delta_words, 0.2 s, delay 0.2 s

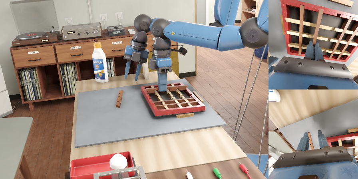R -48 431 1245, -29 96 -2, 96 29 -4, 33. L 72 443 1121, -4 100 -3, 16 -3 -99, 8. Base. Camera 499, -3 37 93, 100 8 0

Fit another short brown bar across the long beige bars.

R right 0 L right 1 down 4 away 2 tipaway 0 close 8 B500500500
